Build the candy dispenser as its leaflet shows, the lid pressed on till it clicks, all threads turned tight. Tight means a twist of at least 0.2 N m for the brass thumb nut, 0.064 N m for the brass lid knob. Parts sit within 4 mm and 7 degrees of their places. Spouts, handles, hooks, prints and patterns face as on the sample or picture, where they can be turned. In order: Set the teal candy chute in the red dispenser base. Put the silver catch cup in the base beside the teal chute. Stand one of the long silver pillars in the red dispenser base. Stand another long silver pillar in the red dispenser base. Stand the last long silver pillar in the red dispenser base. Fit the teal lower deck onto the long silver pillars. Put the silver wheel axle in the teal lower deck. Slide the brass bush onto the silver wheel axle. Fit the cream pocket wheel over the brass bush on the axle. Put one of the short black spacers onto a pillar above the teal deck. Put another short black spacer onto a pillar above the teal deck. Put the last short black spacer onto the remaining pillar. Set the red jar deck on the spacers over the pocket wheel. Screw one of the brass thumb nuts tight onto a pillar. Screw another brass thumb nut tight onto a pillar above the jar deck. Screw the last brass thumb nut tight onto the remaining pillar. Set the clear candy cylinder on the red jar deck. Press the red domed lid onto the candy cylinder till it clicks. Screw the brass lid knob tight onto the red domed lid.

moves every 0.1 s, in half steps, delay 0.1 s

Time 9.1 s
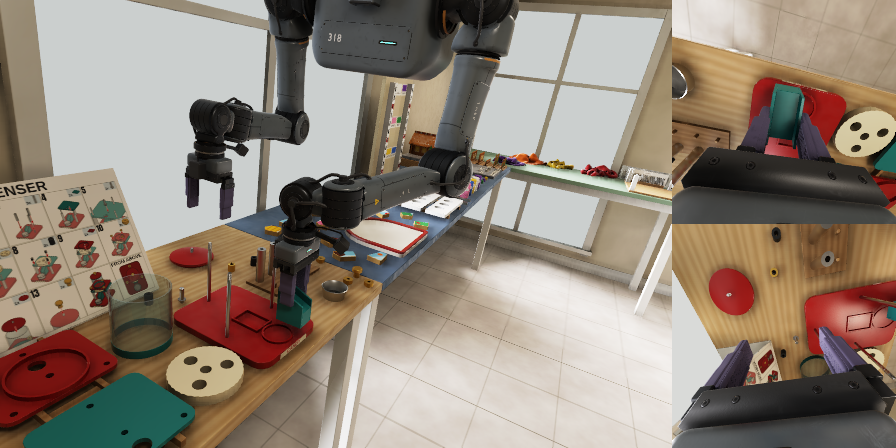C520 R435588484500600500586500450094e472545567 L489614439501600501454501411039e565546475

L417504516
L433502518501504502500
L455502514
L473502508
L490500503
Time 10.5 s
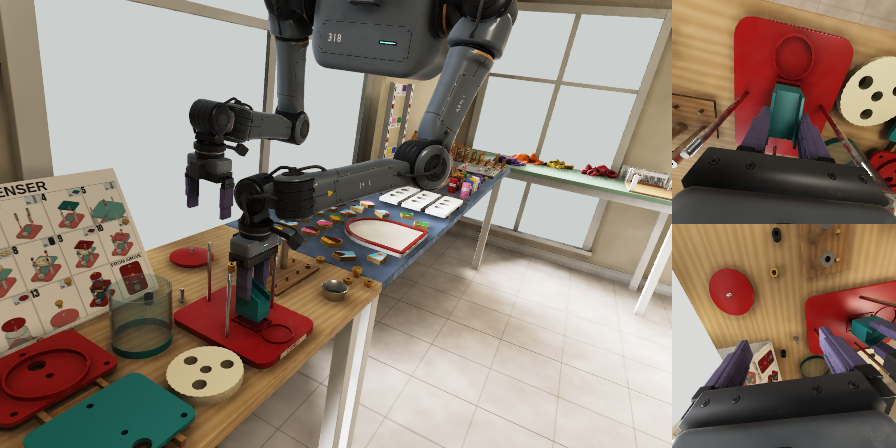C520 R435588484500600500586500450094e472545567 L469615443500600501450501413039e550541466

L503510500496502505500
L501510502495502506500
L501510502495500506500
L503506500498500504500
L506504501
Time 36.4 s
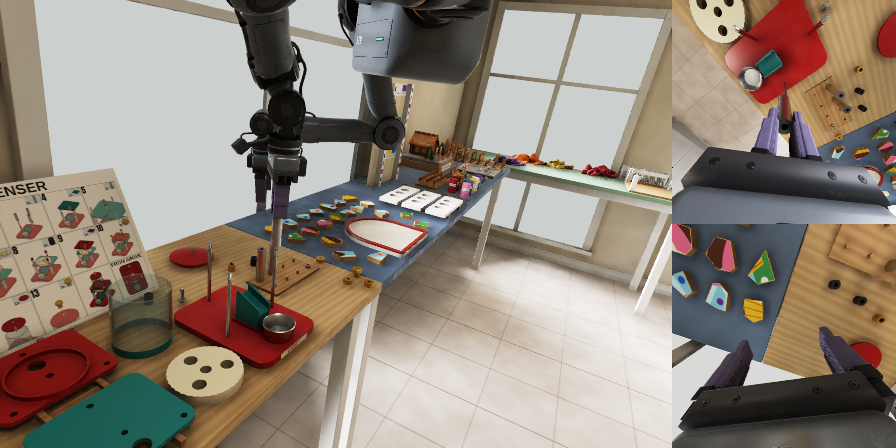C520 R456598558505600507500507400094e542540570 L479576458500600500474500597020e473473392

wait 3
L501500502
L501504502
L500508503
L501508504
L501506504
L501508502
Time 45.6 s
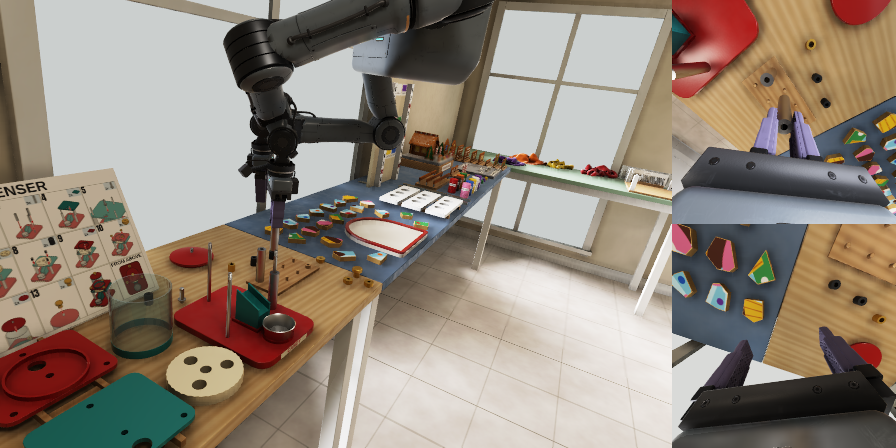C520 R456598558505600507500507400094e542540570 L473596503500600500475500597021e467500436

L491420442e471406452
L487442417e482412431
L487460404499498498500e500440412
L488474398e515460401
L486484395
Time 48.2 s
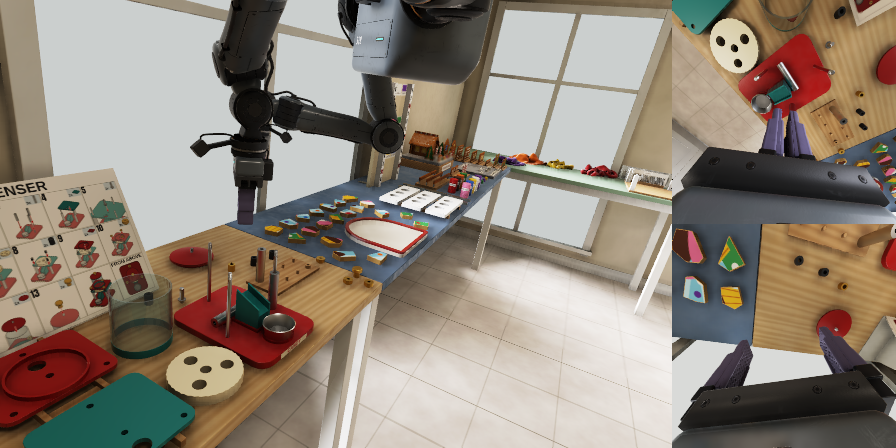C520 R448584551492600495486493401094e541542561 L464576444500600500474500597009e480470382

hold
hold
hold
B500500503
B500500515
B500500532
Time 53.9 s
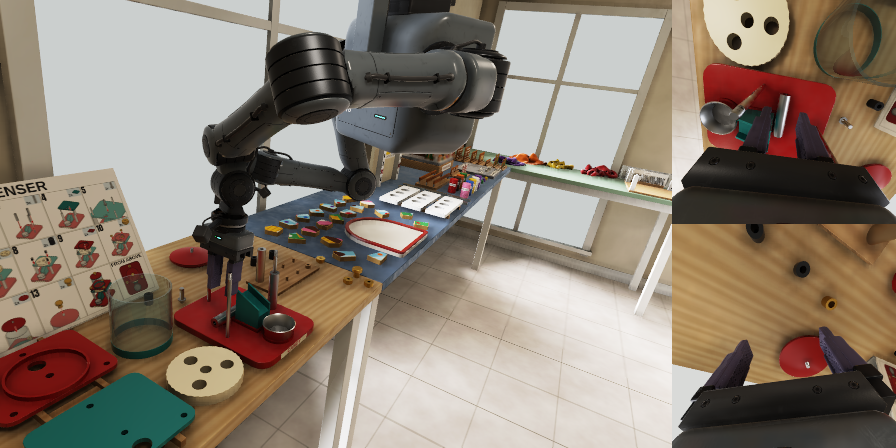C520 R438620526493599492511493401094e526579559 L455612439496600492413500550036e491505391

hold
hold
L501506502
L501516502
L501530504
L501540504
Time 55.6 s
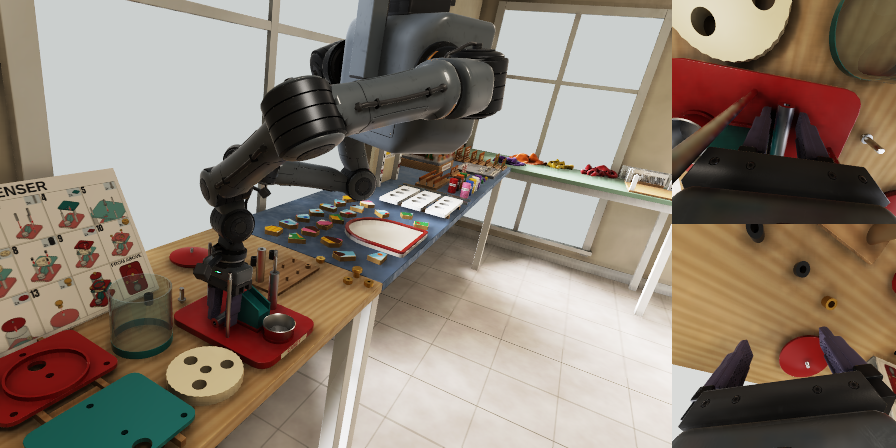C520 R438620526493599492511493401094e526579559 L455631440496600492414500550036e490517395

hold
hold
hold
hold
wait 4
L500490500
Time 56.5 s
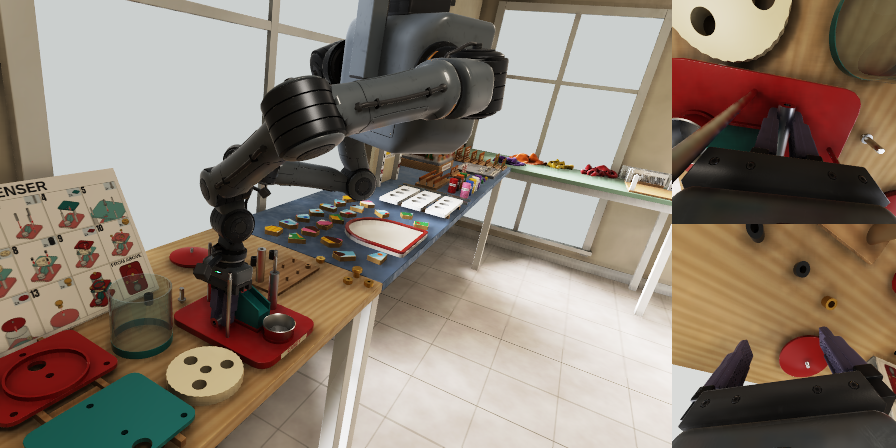C520 R438620526493599492511493401094e526579559 L455631440496600492414500550020e490517395

L500482500e499480496
L500474500
L500466500
L500448500
L500428500
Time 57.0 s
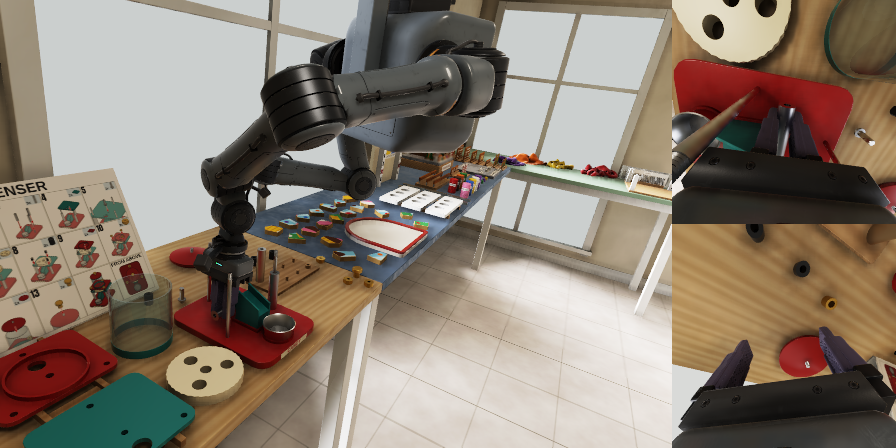C520 R437620526493599492511493401094e526578559 L455626440495600492414500550020e490513394

L500412500
L500400500
Re498500501 L499394498500506503500e511426484
L498396494496514508500
L498412491492524516500
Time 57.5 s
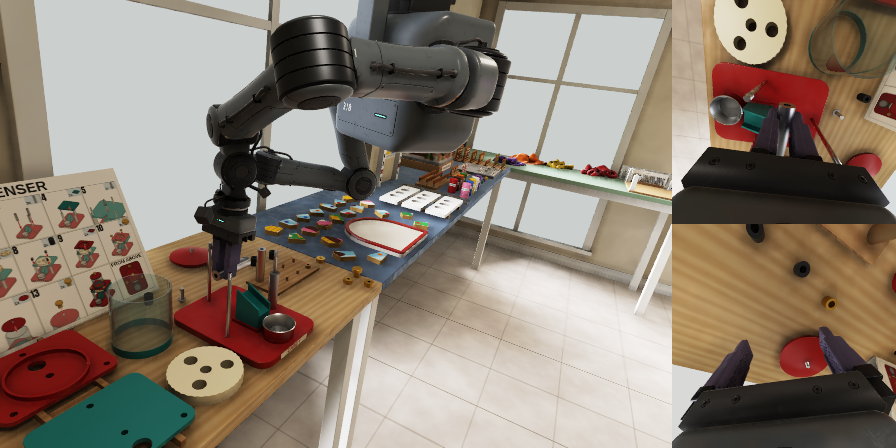C520 R437620526493599492511493401094e526578559 L455601440494600492414499552020e492497389

L497432490489534521500
L496452488487538525500
L494470489487538525500
L496482491487538525500
L497488490487538525500
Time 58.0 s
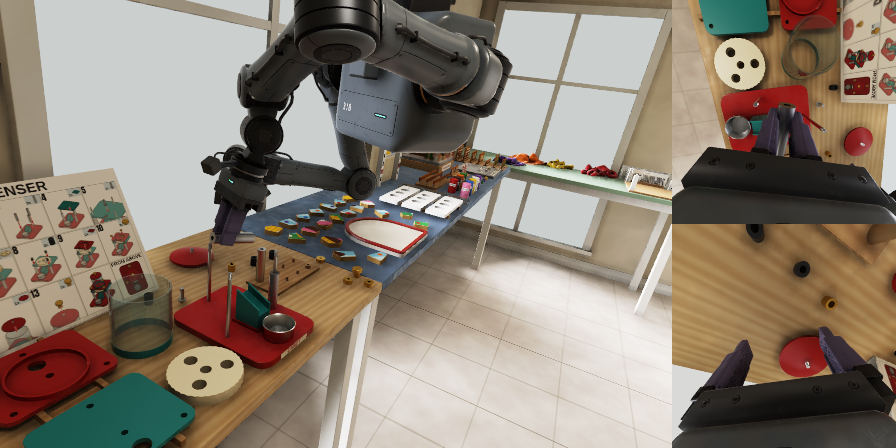C520 R438620526493599492511493401094e526578559 L454584437471595488435490576020e498485384

L497490490488538524500e531498471
L497492492489538526500e537502466
L496492495491538527500
L499494496492538526500
L501494494494538525500
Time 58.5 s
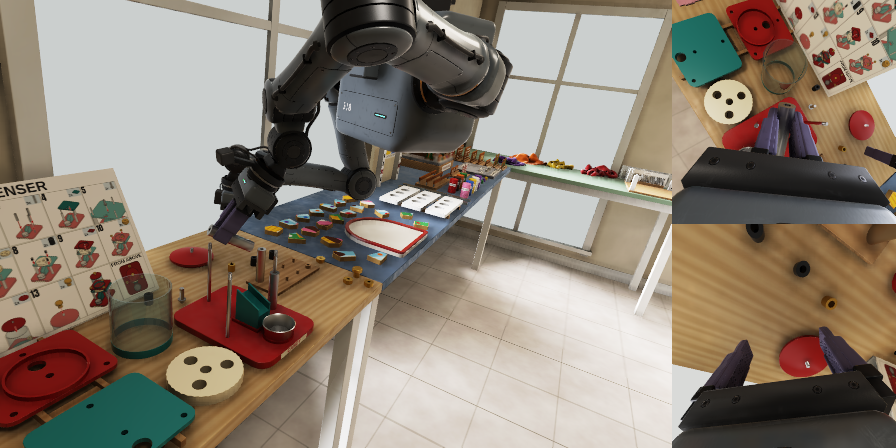C520 R437620526493599492511493401094e526578559 L453581435445583493470488595020e507485376

L499492496497538525500e607530439
L500490497499538526500e612534445
L498488497501536527500e619548455
Re500500500 L500488497503538528500e622566465
L500488497506540528500e619568477
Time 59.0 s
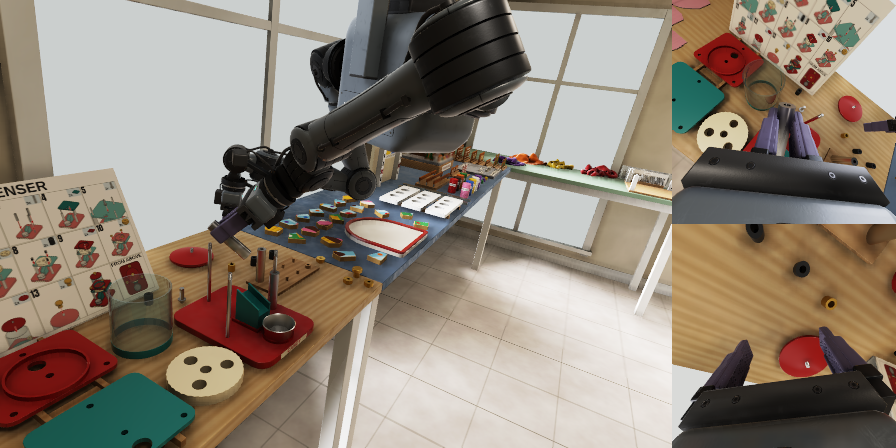C520 R438620526493599492511493401094e526578559 L453579433428568513506488599020e534495361

L500488497507540530500e603560490
L502488499510540530500e582546498
L504488499513540527500e558526501
L506488498514538525500
L506488498515538523500
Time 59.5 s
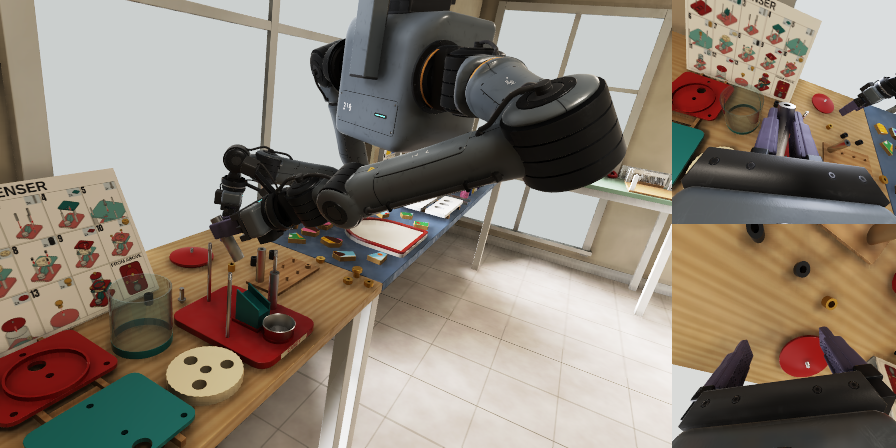C520 R438620526493599492511493401094e526578559 L454576433423546545545488589020e559508357

L509488498518540524500
L509486498518538524500
L510488497519538521500
L510488497519538521500
L510488497520540523500
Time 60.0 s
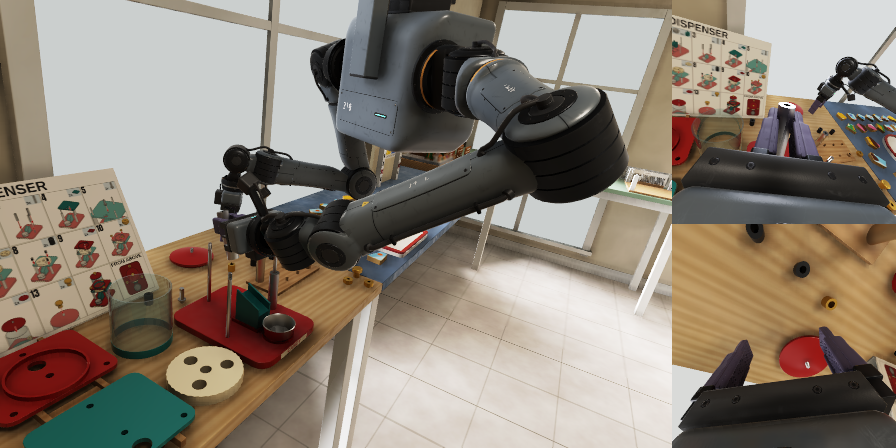C520 R438620526493599492511493401094e526578559 L456572432438520576575489565020e558511358

L513488497520538523500
L512488496519538521500
L512500496516532518500
L508516497514526515500
L507524500509516508500
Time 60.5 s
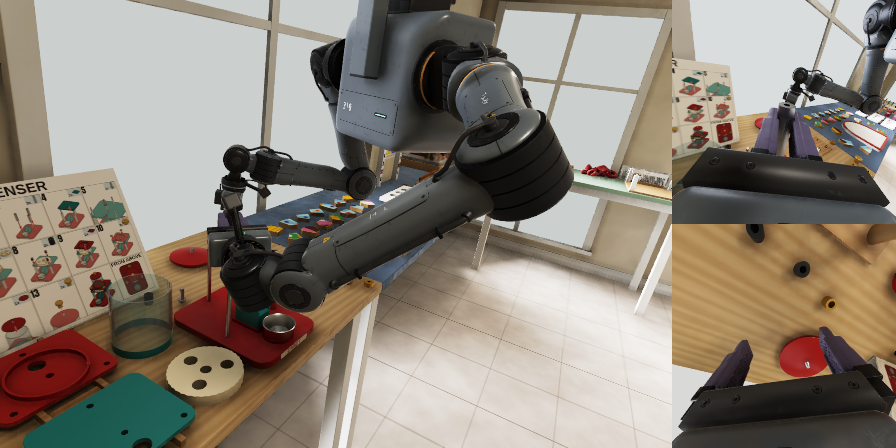C520 R437620526493599492511493401094e526578559 L459570430467496594594497533020e547519360

L503524500502506503500
L500516500
hold
hold
hold
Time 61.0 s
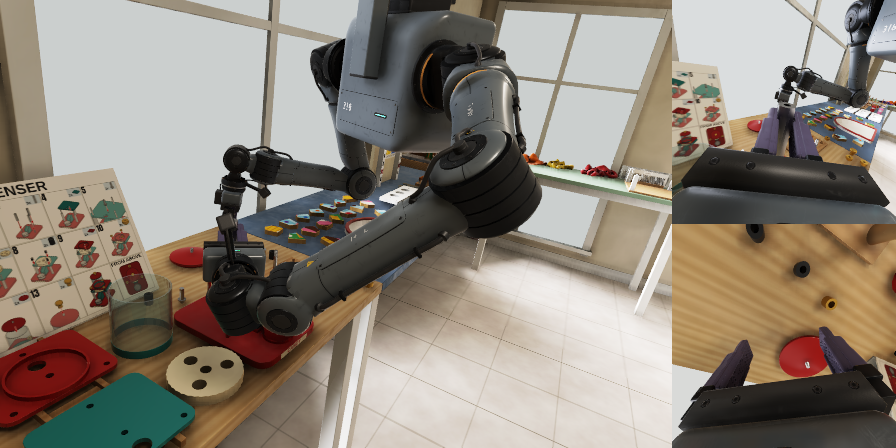C520 R438620526493599492511493401094e526578559 L460575430474491596596500526020e543525363

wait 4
L502504499
L502508499
L502510499
L500510497
L500508497
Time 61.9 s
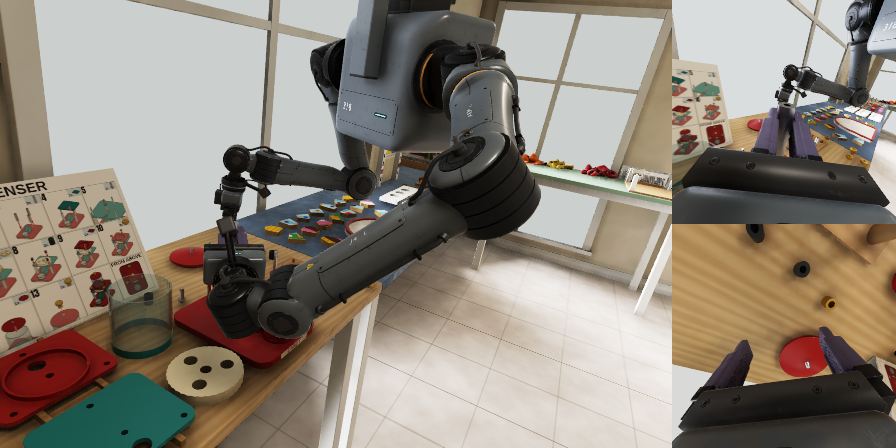C520 R438620526493599492511493401094e526578559 L460576430474491596596500526020e543525363

L500508500
L500508500
L500508500
L499508498
L499506498
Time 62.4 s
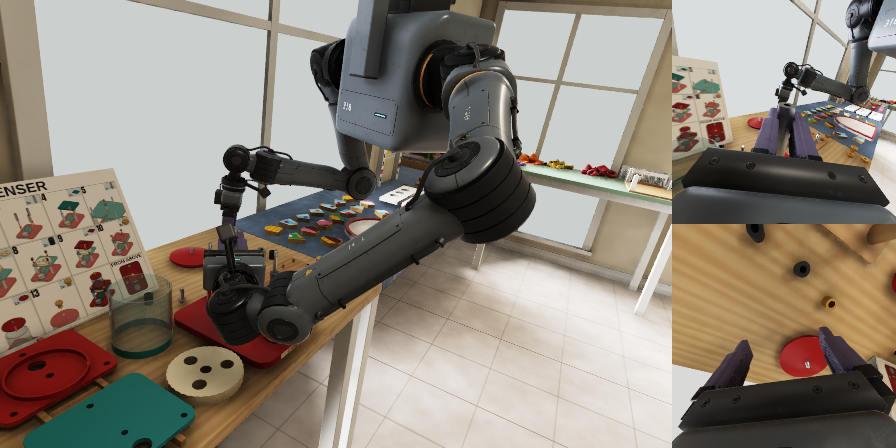C520 R438620526493599492511493401094e526578559 L460579430474491596596500526020e543527363

L500506500
L500506500
hold
hold
L500510500
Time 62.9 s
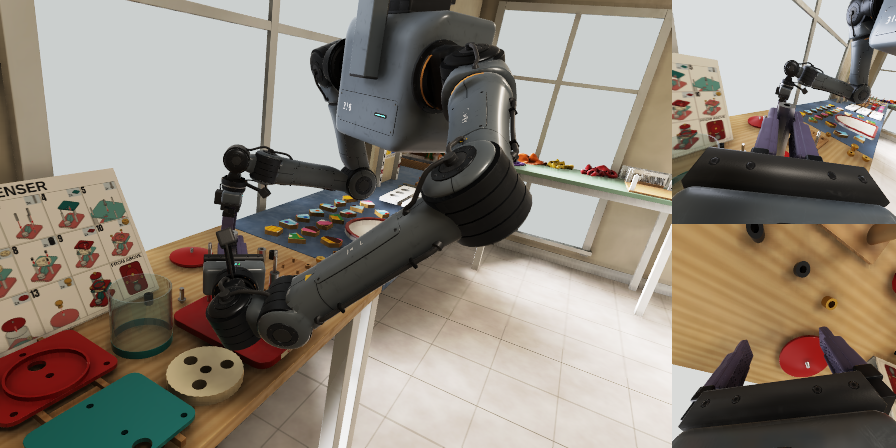C520 R438620526493599492511493401094e526578559 L460580430474491596596500526020e542528364

L500522500
L501540502
L501562502
L501594502
L501492504500500503500
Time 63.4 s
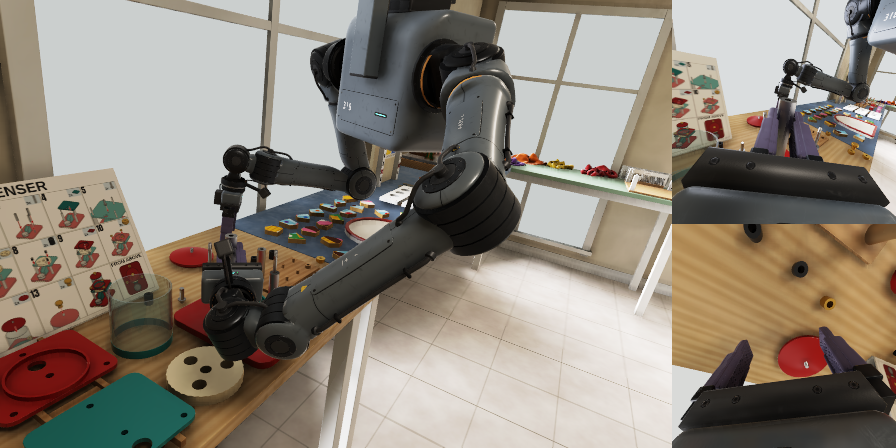C520 R437620525493599492511493401094e526578559 L460585429475489596597499525020e541533366

L498480501
hold
L500500503
hold
hold
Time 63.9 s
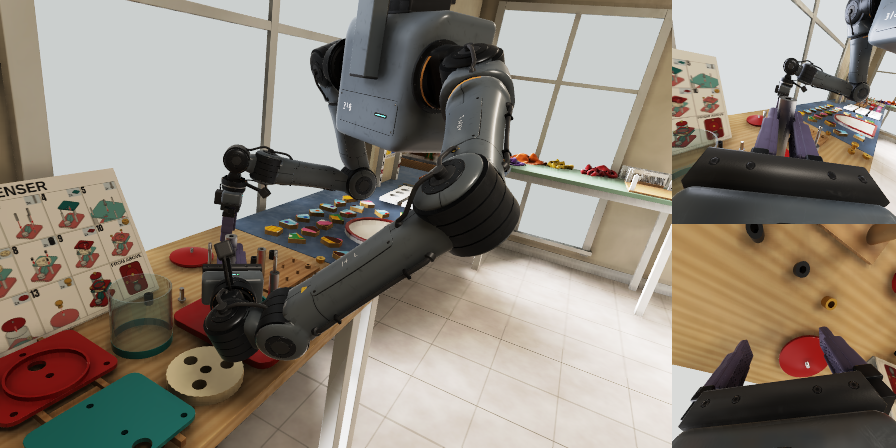C520 R438620526493599492511493401094e526578559 L460584430475489596597500525020e541532366

L501498502
L502498503
L502500503
L501504502
L501508502
L501508502
L501508502
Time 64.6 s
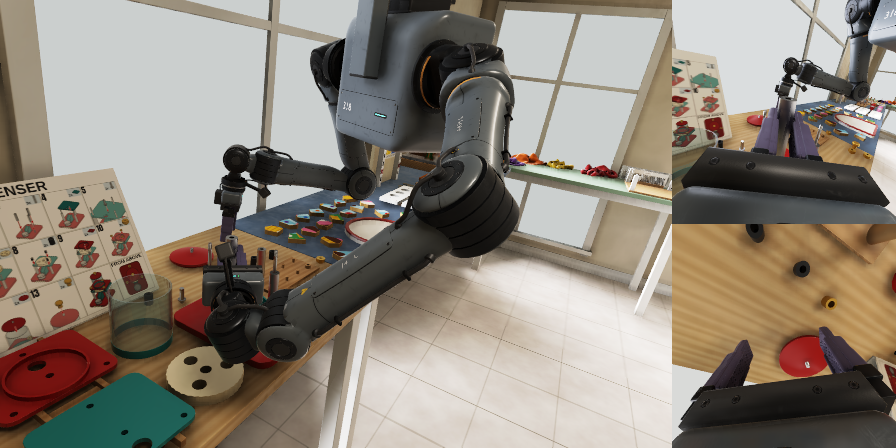C520 R437620526493599492511493401094e526578559 L461585430475489596597500525020e541532366

L502508503
L502506503
hold
hold
hold
L501508502502498499500
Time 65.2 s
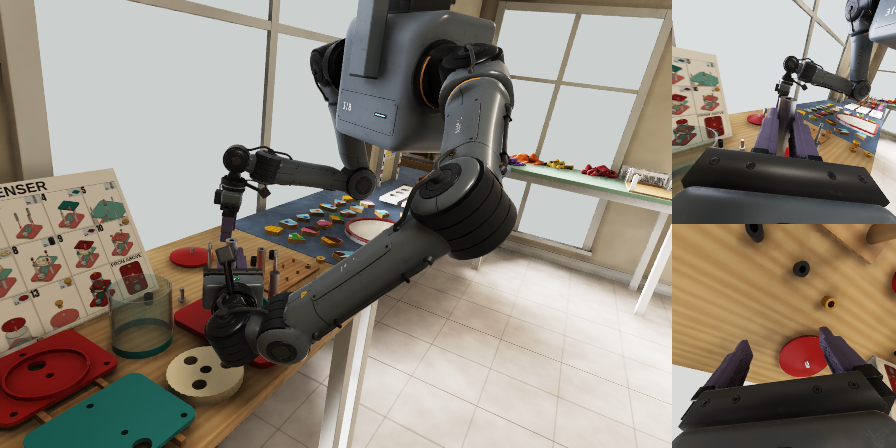C520 R437620526493599492511493401094e526578559 L461587430475489596597501526020e540533367

L501516502502492499500
L500522503502490499500
L501526502502488499500
L500528503502488499500
L501530502500486500500
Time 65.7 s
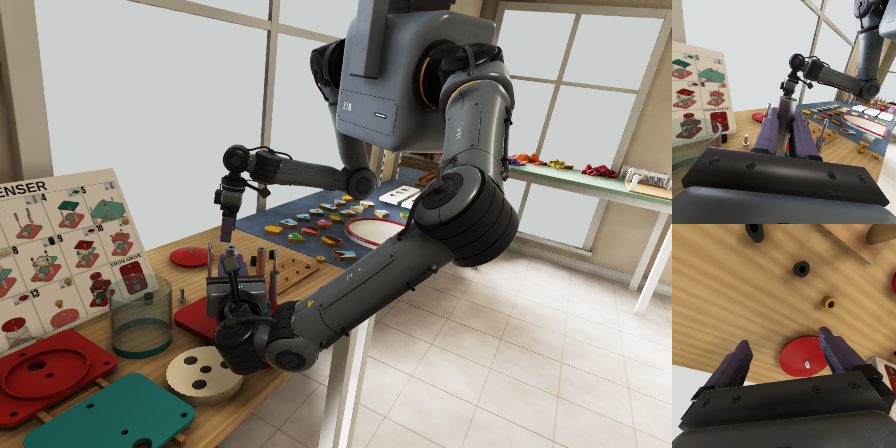C520 R437620526493599492511493401094e526578559 L460591430468489594595500532020e542537368

L500534503500486500500
L501536502502484499500
L500536503502484499500
L500536503500484500500
L501536502500484500500
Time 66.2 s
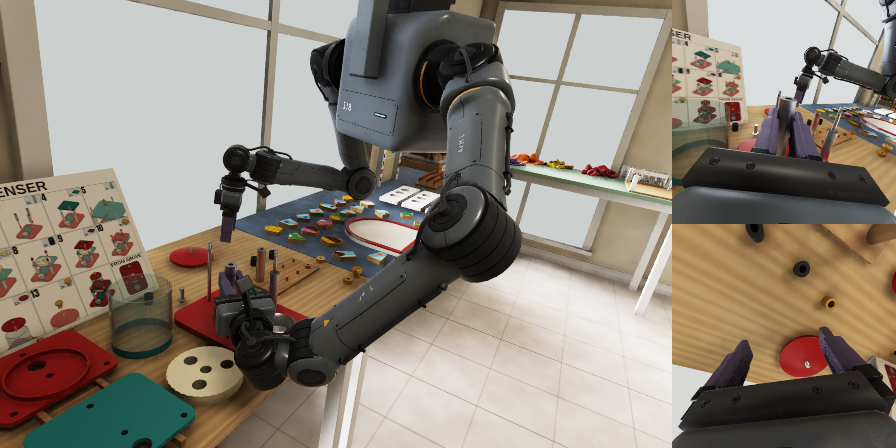C520 R437620526493599492511493401094e526578559 L460600430455488588589500546020e546543371

L501536502502484499500
L500534503500486500500
L500532503500486500500
L500530503502488499500
L501528502502488499500
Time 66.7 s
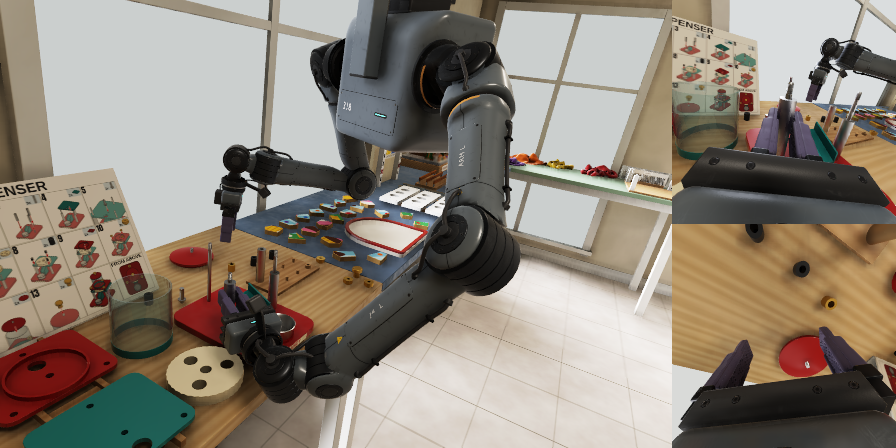C520 R437620526493599492511493401094e526578559 L460609429442488581581500558020e550550375

L500524503500490500500
L500520503500492500500
hold
L502504503
hold
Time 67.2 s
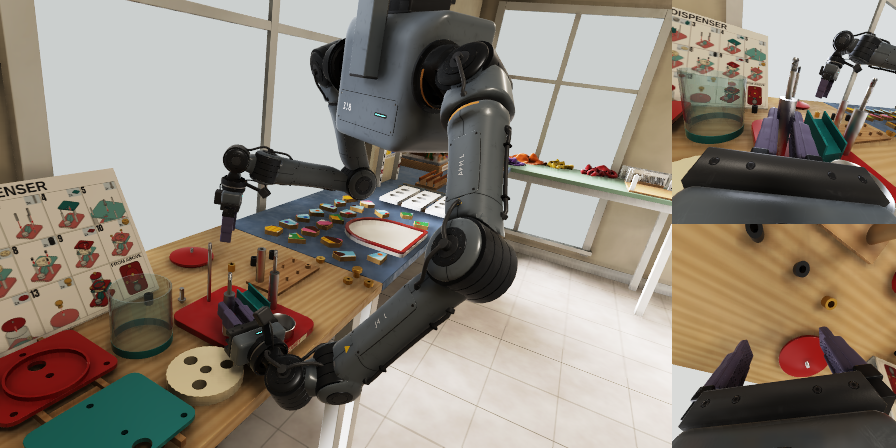C520 R437620526493599492511493401094e526578559 L460615429435488575576500565020e551555379

hold
hold
L502504503
L501506504
L501508504
L501508504
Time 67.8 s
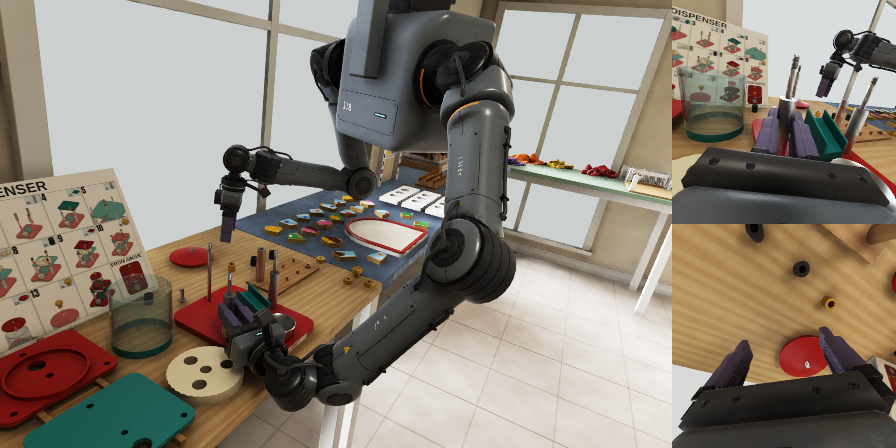C520 R437620526493599492511493401094e526578559 L460615429435488575576500565020e551555379

L502508503
L502508503
L501506504
hold
hold
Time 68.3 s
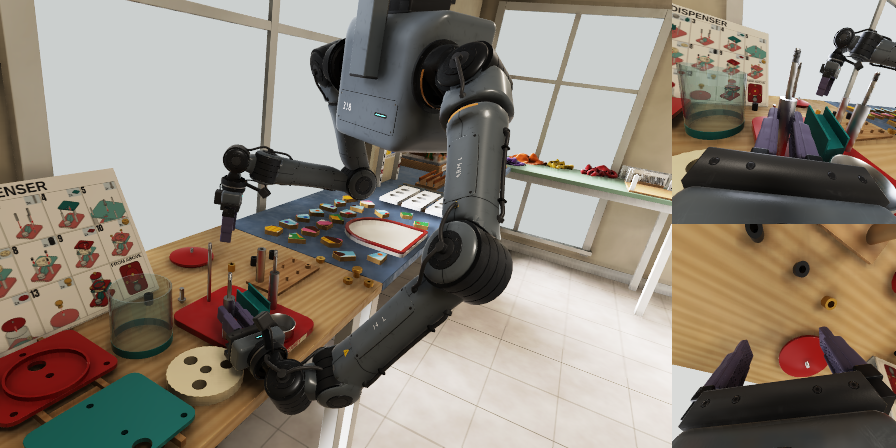C520 R438620526493599492511493401094e526578559 L460617429435488575576500565020e551556380

hold
L500500503500500500500
hold
hold
hold
L500500500
hold
hold
hold
L500500500500500500514
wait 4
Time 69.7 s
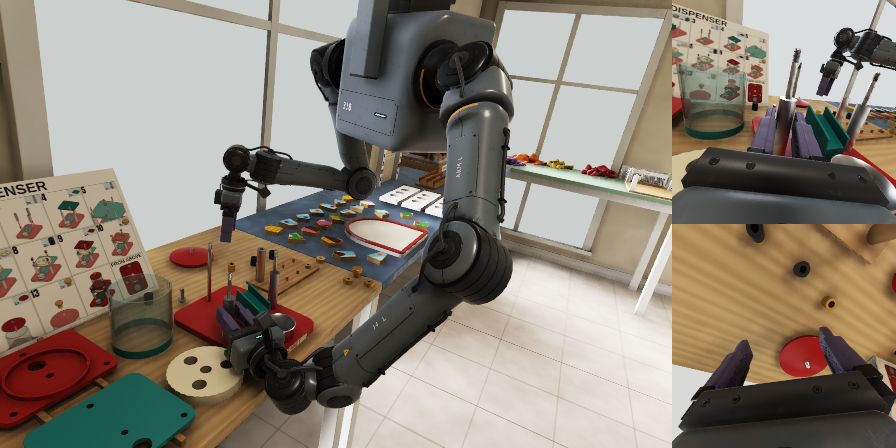C520 R438620526493599492511493401094e526578559 L460617429435488575576500565032e551556380

hold
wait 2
R499498506 L501492502
R498498517501500502500 L502480503
R496496531505502504500 L501460502
R495492546509502506500 L500440500
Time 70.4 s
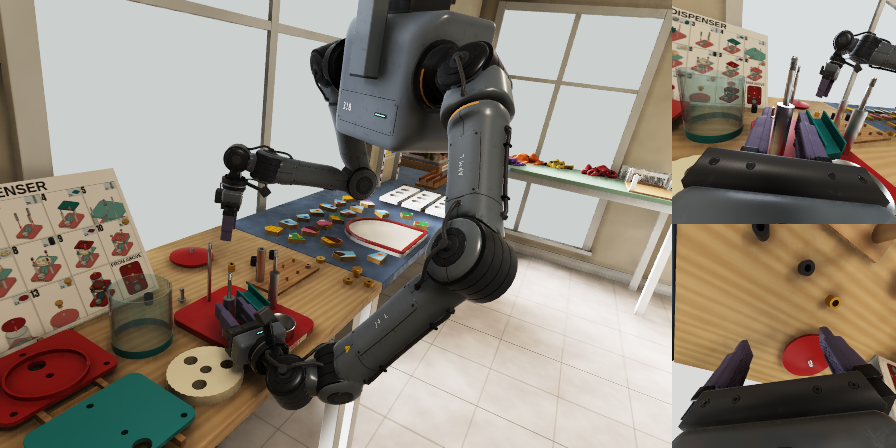C520 R437620528493599493511494401094e526578559 L460614430435488575576500565034e552555379

R493486560510502507500 L499420498
R494484568510502507500 L498406501499500498500
R494486562510502507500 L499406516492502493500
R496488551510502507500 L500414530483502488506
R498490537508502504500 L501440544474502482500
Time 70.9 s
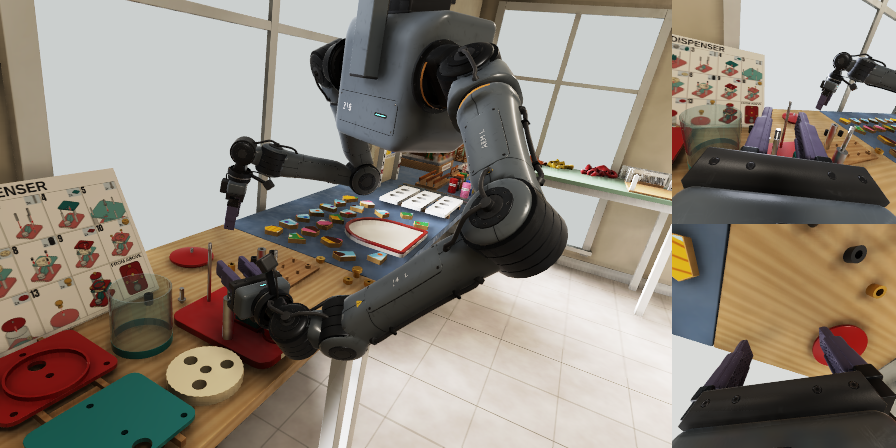C520 R436616544486599503509504400094e529576566 L460591432435494576576500565034e556538366

R500494523 L503468553470504477500
R499496508503500500500 L502488556470506477500
L504502555467506477500
L504512555467504477500
L504516555467504477500
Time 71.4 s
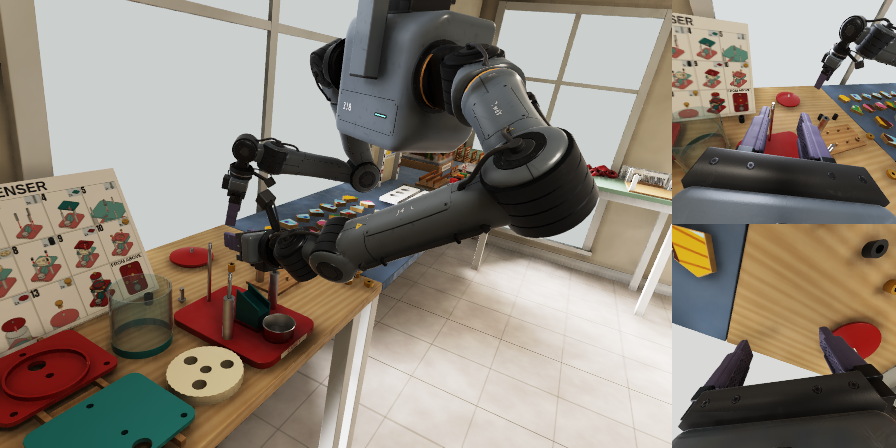C520 R436615549485599506508508401094e529574570 L461585446440529575579503562040e557522360

L503518553467504477500
L503518553467504477500e428482505
L504518552469504476500e413480511
L505518549469502476500
L505518549467502477500
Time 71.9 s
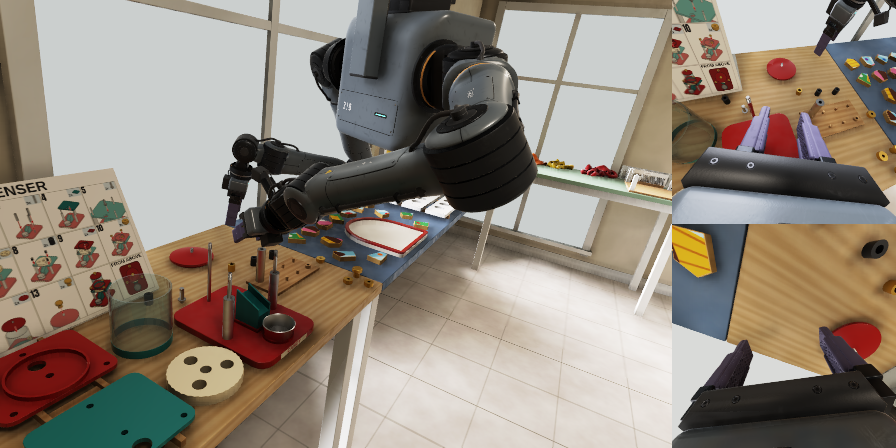C520 R436615549485599506508508401094e529574570 L462590461453562563581504558040e540517361

L504518552467504477500
L503518550467504477500
L505516549466504475500
L506514548466504475500
L506514548467502477500
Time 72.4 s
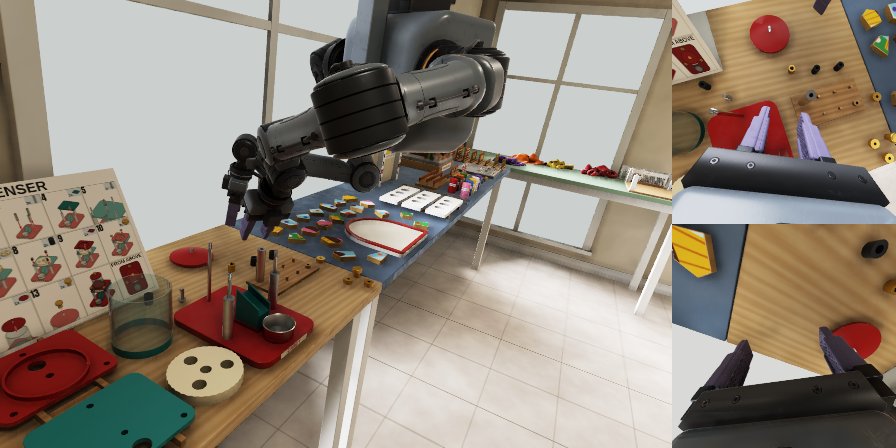C520 R436615548485599506508508401094e529574570 L464595475471587540584503554040e507511376

L506514548467502477500e395468620
R501500502 L506514548466504475500e409472628
L506512548467504477500e427482631
L507514545470502477500e445486625
L506522538475502481500e462500609
